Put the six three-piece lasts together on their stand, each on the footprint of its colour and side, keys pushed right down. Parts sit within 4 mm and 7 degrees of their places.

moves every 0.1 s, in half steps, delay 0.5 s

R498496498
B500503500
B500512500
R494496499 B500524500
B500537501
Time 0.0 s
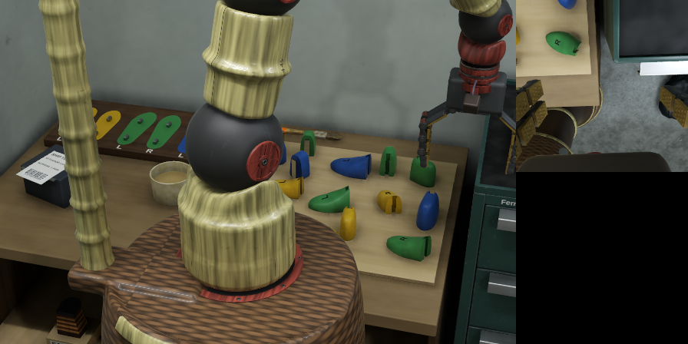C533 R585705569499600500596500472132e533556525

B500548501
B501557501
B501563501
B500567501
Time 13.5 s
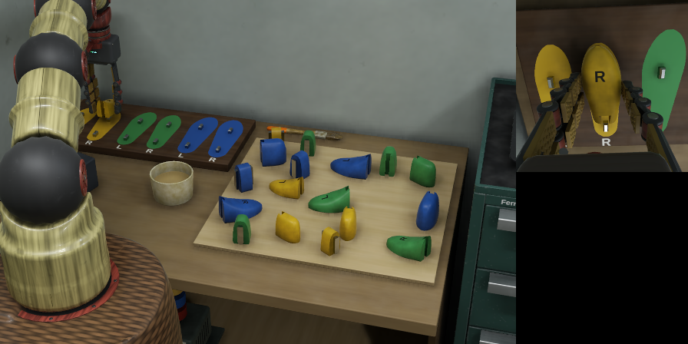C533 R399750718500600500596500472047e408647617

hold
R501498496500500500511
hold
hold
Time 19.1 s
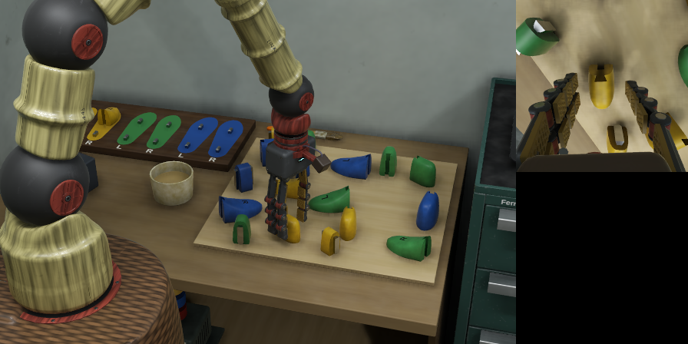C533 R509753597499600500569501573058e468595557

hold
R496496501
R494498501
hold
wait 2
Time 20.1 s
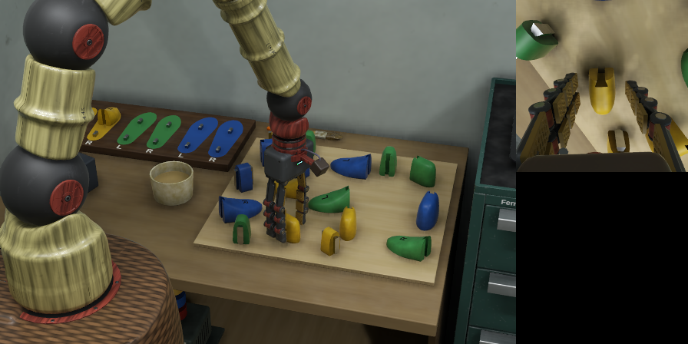C533 R508754598499600500569501573058e468596558

hold
hold
R498496498500500500460
R498496498500500500460
R498496500500500498464
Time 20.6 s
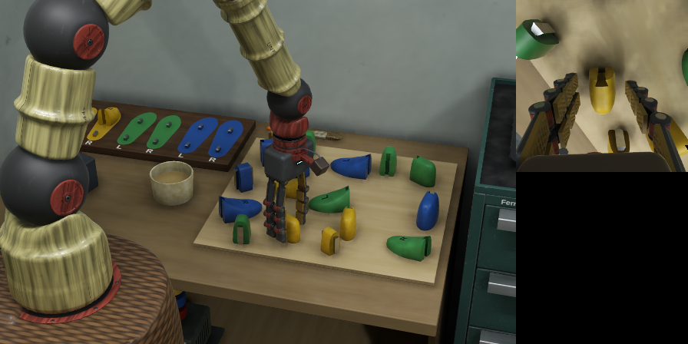C533 R508754598499600499569501572058e468596558

hold
R498496500500500500500
hold
R498492498
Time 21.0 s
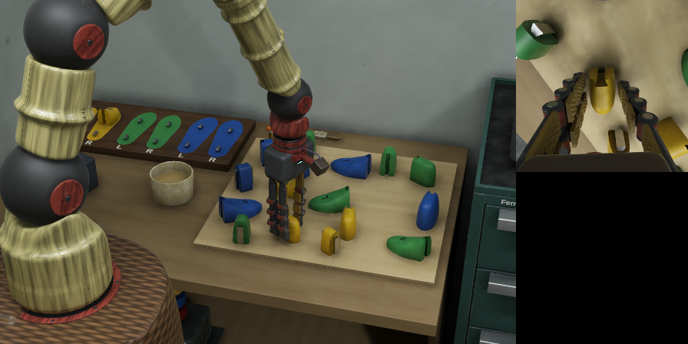C533 R508754598499600499569501572032e468596558

R496476497
R492454503
R480426517
R459412535500504500500
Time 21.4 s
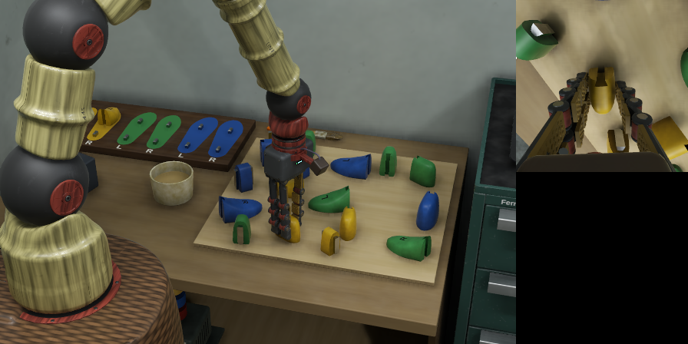C533 R508754598499600499569501572031e468596558

R434420556500510500500
R416442572500518500500
R407462583500524502500
R404474584500528502500
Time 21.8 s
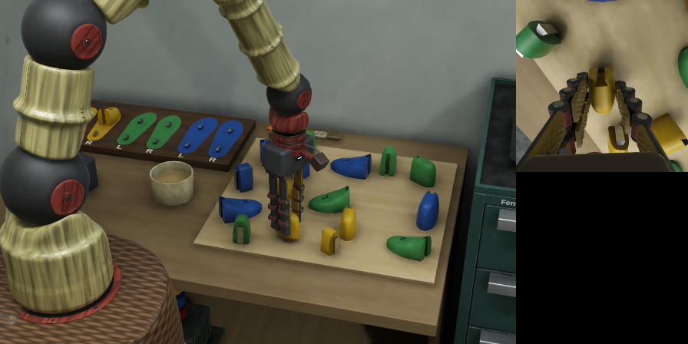C533 R507748598499600500569501572031e463591556

R402484586502530502500
R402488586502530502500
R402492584502530502500
R402492586502530500500
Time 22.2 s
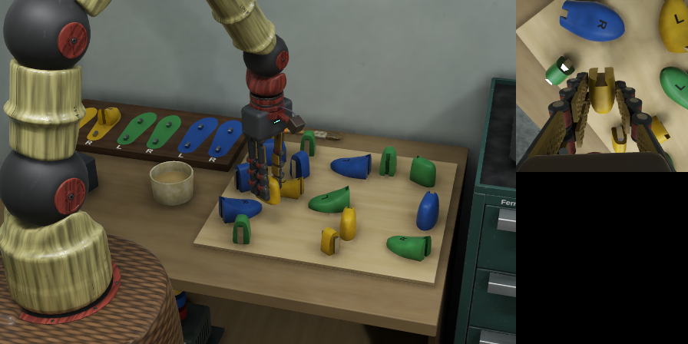C533 R494734610500600499575500566031e451584557

R402494586502530500500
R402492586502530502500
R402492584502530502500
R404492586502530502500
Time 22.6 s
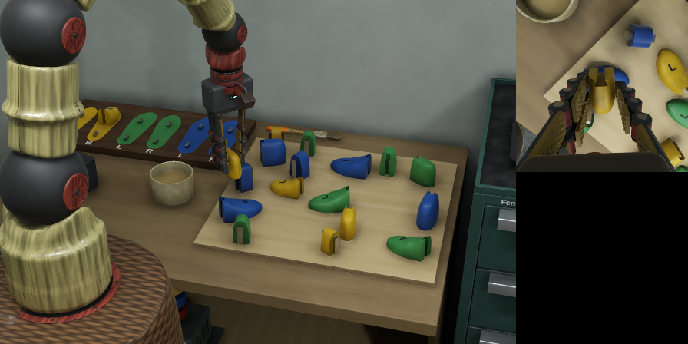C533 R474731628500600499587501549031e442585565

R404492584502530502500
R404492584502530502500
R404494584502530500500
R404494584502530500500
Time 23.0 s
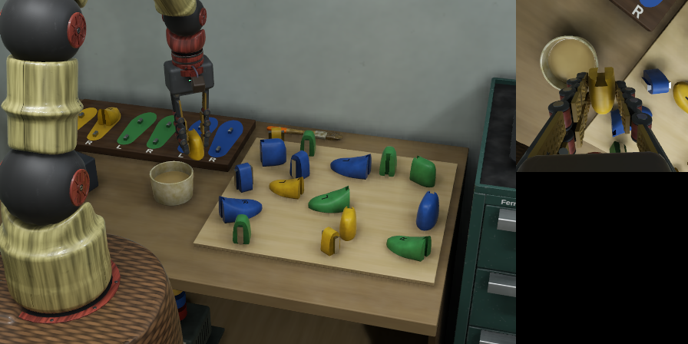C533 R455730646500600499596500530031e433589574

R404494584502530502500
R404496584502530502500
R407502583502530502500
R408512583502530500500
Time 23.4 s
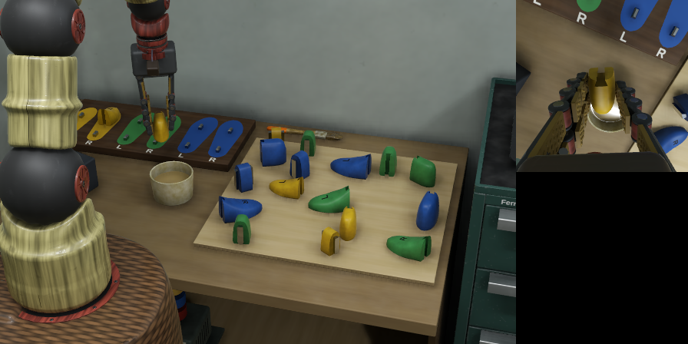C533 R435729664500600499600500509031e424595584

R411526581504524501500
R418542570504516501500
R441558551504508503500
R466560530502504502500
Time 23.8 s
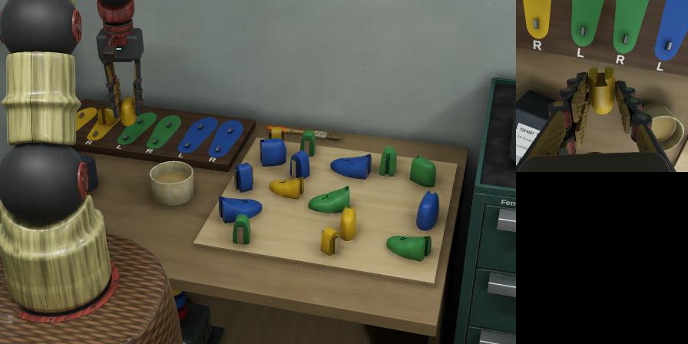C533 R415729682500600499599500487031e415604594

R489548511
R500528502
R503510496
hold
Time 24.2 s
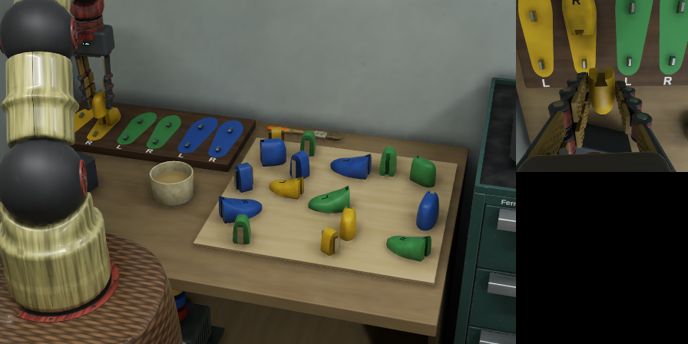C533 R397736698501600499596499472031e406620605

hold
hold
hold
hold
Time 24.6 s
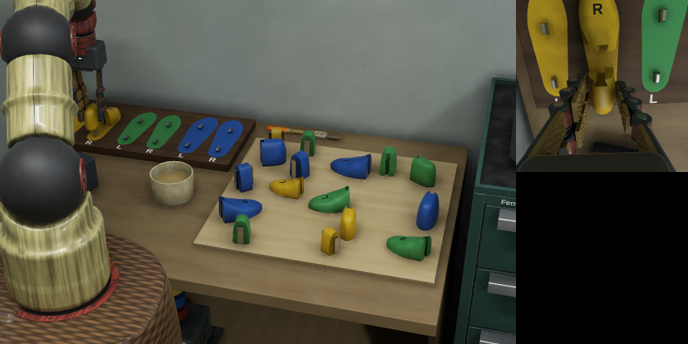C533 R394745701500600499596500471031e405625608

R504496497
R506496497
R504496497
hold
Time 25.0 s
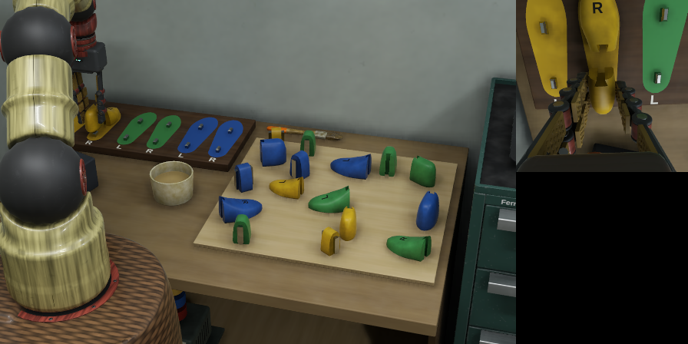C533 R394746701500600500596500471031e405626608

hold
R501500496502500500500
R501506496502502500500
R503512496
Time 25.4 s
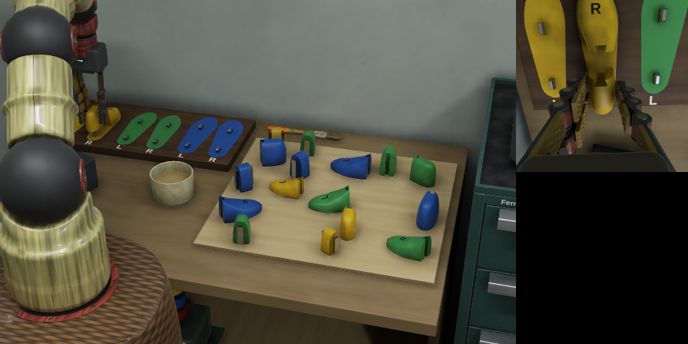C533 R395746701500600500596500471031e406626608

R503514496
R502516498
R500514498
hold
R501498496
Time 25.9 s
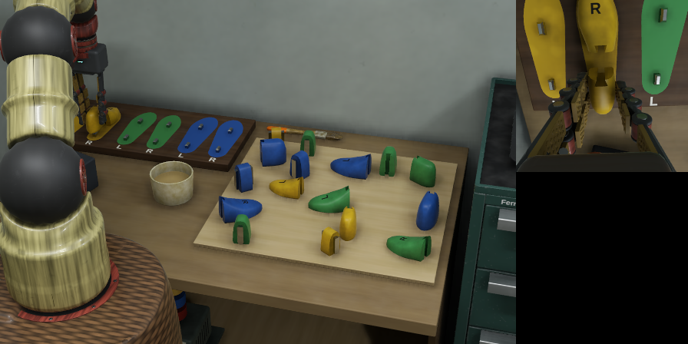C533 R395747701500600500596500471031e405626608

hold
hold
R501498496500500500511
hold
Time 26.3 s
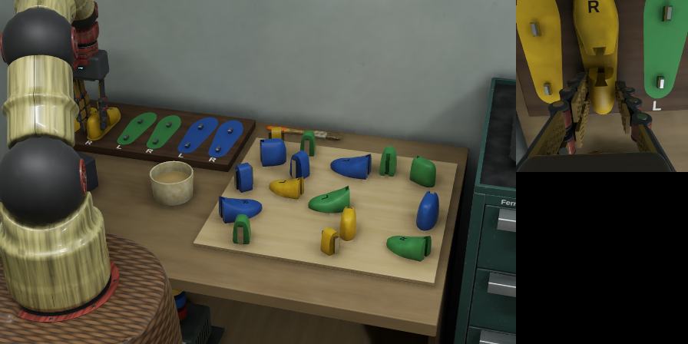C533 R395751701500600500596500471031e405628609

hold
hold
R502494498
hold
R502486498
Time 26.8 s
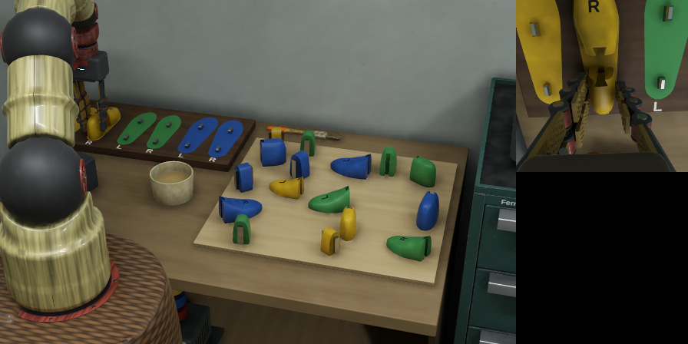C533 R395751701500600500596500471031e405628609

R500470498
R506450497
R515434496
R543432492500506500500
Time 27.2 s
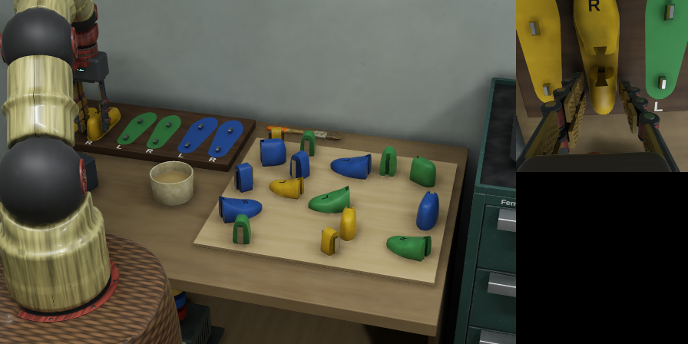C533 R395751700500600500596500471042e405628609

R578440490500516500500
R607458486500528502500
R619470483500538502500
R621480484498544500500
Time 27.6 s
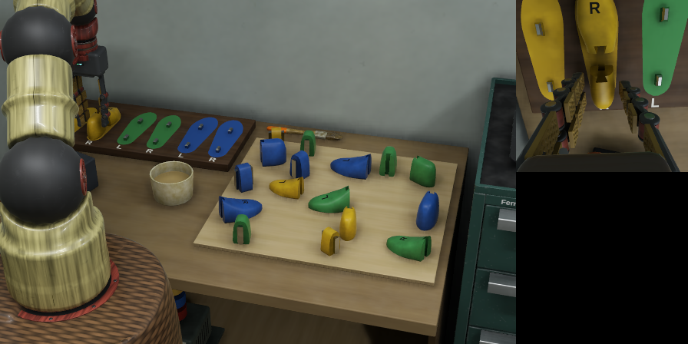C533 R395745700500600501596500471042e406623607

R621486484498546500500
R621490486498546500500
R621490484500546500500
R621492484500544498500
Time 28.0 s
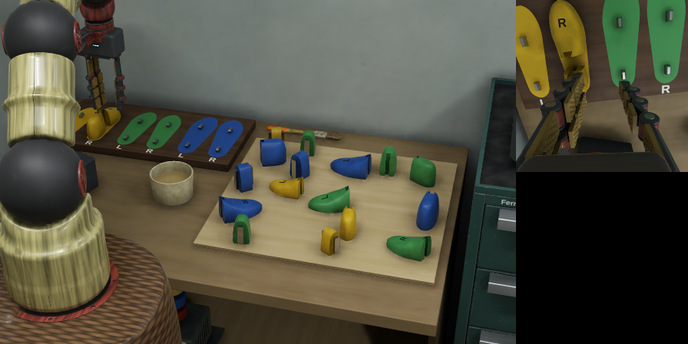C533 R412734699499600501591501458042e416615603

R621492482500544498500
R621494484498546500500
R621494484500546500500
R621496484500546500500
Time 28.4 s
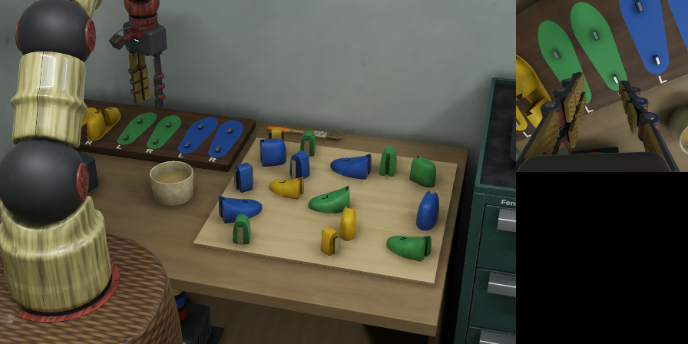C533 R436732696499600500572501431043e429614601

R621496484500546498500
R621500484498544498500
R619510483498542498500
R609518486500534500500
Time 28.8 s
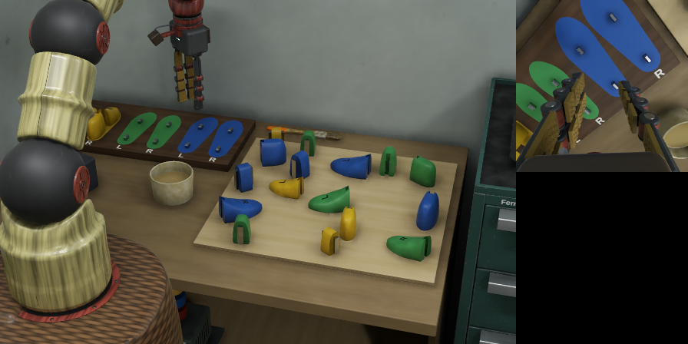C533 R461731693499600500546500411042e441615600

R588528487500520500500
R560530490502508498500
R529530492
R509518495500500498500
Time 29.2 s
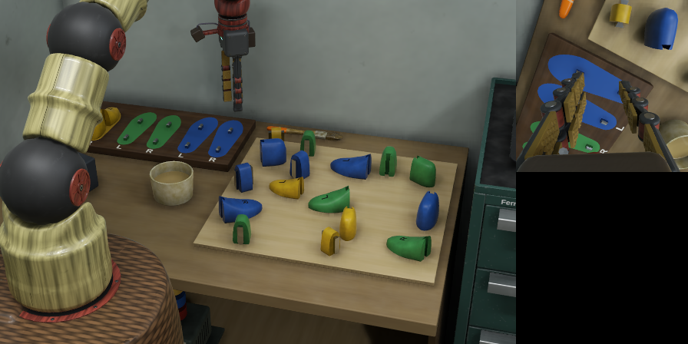C533 R486732690499600500516500401042e454620599

hold
hold
hold
hold
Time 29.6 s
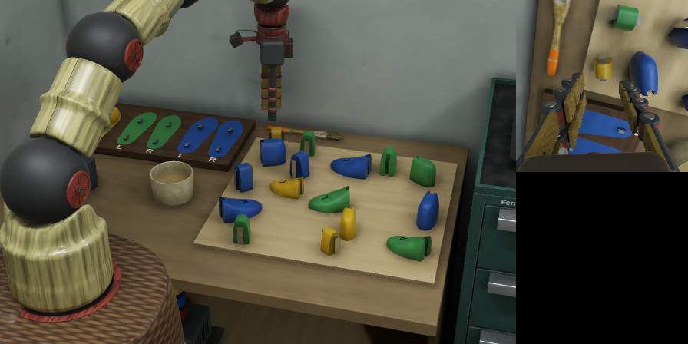C533 R503738688498600500502500400042e461627600

hold
hold
R496496499
hold
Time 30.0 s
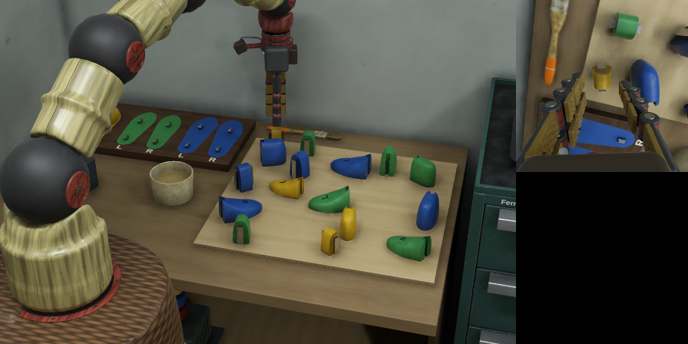C533 R503740688499600499502499400042e461628600

R496496497
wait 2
R498508498
R498520498
R499536496502500498500
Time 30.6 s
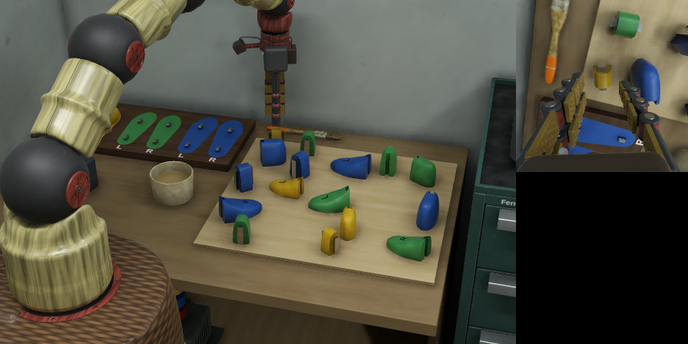C533 R503740688499600499502499400042e461628600

R500542498
R501536496
R500520498
R498506498
hold
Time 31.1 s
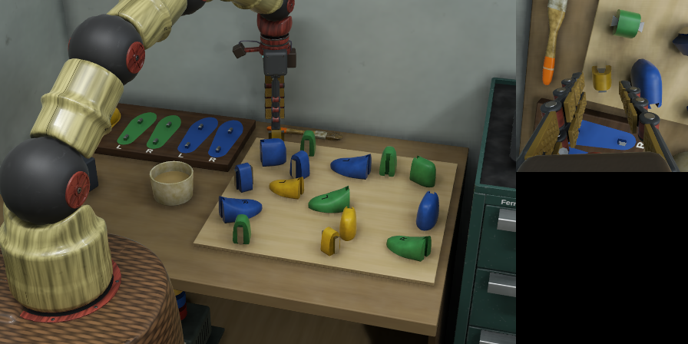C533 R503744688499600500502500400042e461630601

hold
hold
R500496498500500500460
R500496498500500500460
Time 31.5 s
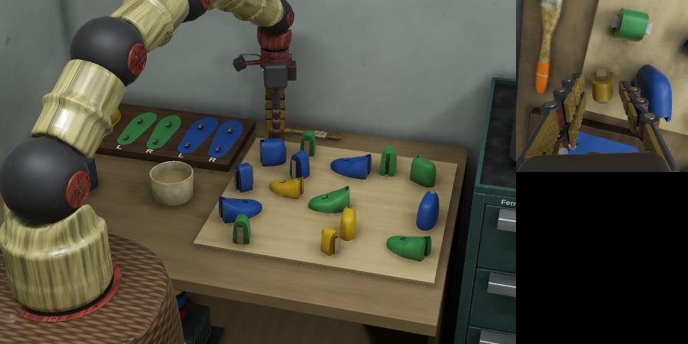C533 R503750688500600500502500400042e462633602

R500496498500500500460
hold
R498496498500500500462
hold
hold
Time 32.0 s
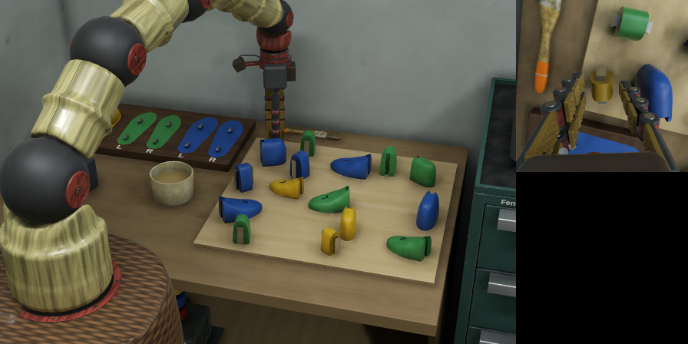C533 R503750688500600500502500400042e462633602

hold
hold
hold
R498494498
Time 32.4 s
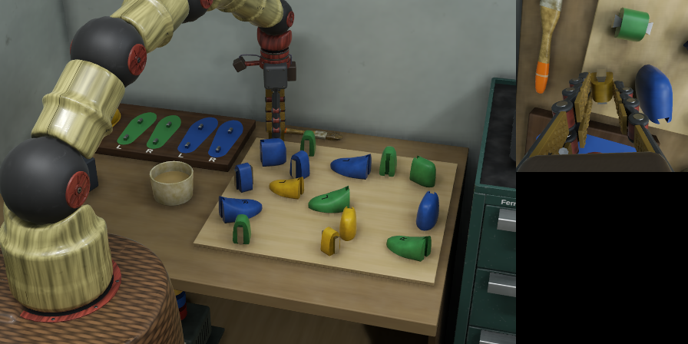C533 R503750688500600500502500400026e462633602

R492480499
R480464499
R449448507500492500500
R418442513500482500500
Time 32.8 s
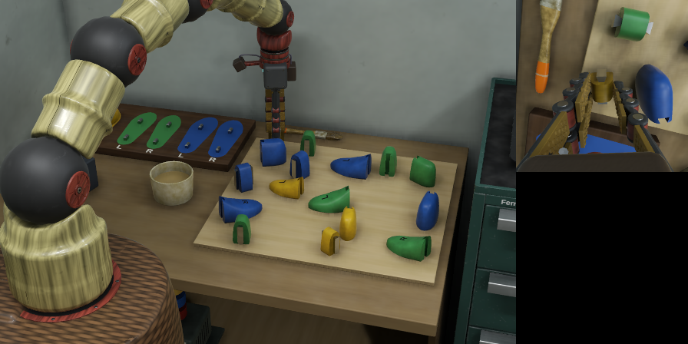C533 R503750688500600500502500400025e462633602

R392446520498468500500
R384456521498458500500
R380464523500454500500
R382468523500454500500
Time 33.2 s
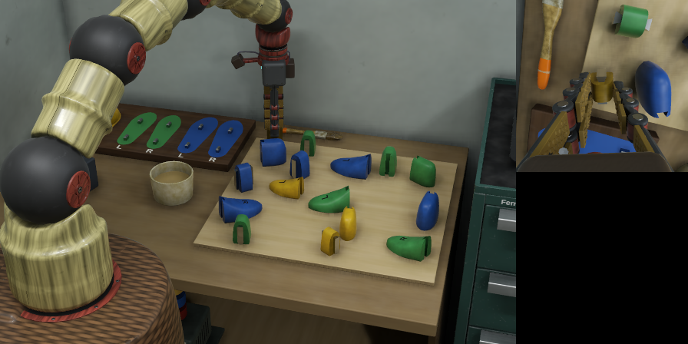C533 R501746688500600500503500400025e459628601

R380472521500452502500
R380474521500452502500
R380474521500454502500
R382474521500454502500
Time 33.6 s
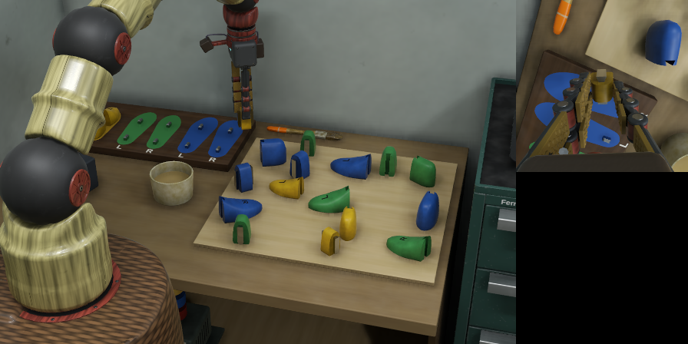C533 R479737692501600500527500404025e446620602

R382474521500452502500
R382474521500452500500
R380478521500454500500
R380482521500454502500
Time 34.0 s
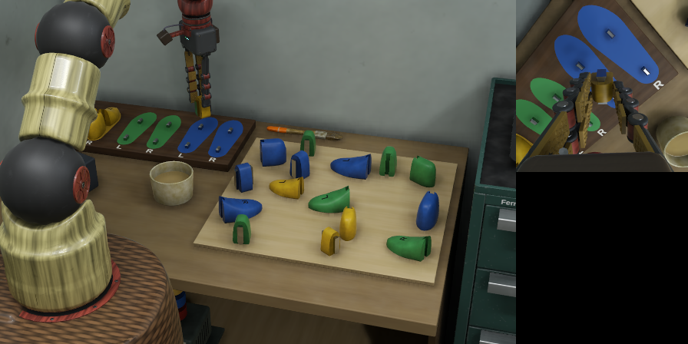C533 R454732698500600500557500418025e434617603

R380488521500456502500
R384494521502460502500
R399512517502474502500
R424524514502486502500
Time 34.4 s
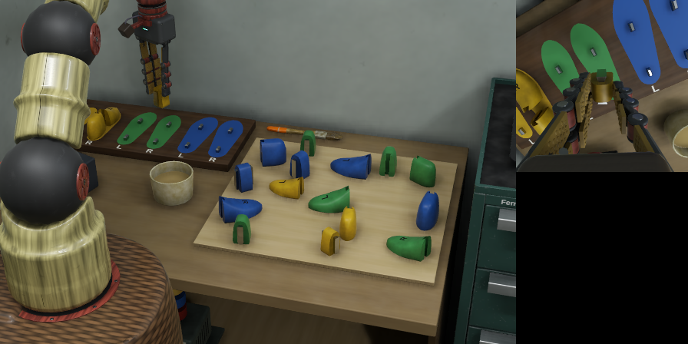C533 R429727703501600500581499442025e421617605

R459532505
R486526500
R501512496
hold
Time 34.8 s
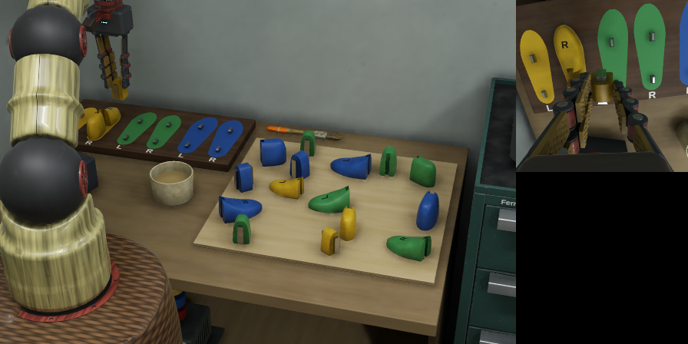C533 R405726708500600499595500468025e410622608

hold
hold
hold
hold
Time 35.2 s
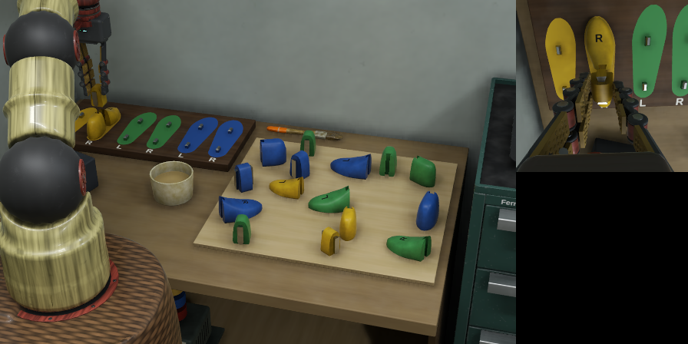C533 R397732710500600500596500472025e407627610

R503496496
R504496497
hold
hold
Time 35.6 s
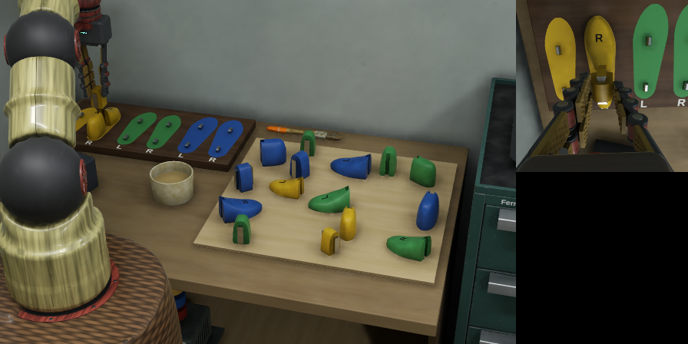C533 R397732709500600500596500471025e407627610

hold
R501498496
R501502496
R503506496
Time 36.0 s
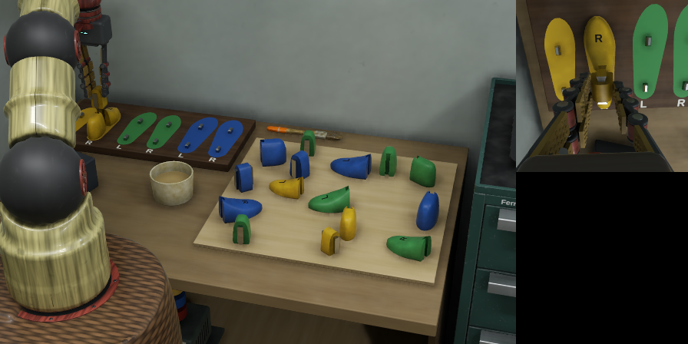C533 R397732709500600500596500471025e407627610

R503508496
R503506496
R501502494
R499498490
R499498490
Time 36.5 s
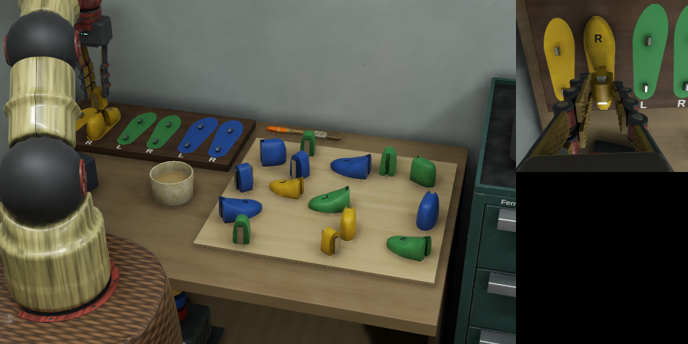C533 R397734709500600500596500471025e407627610

R501502494
R500506498
R502510498
R502508500
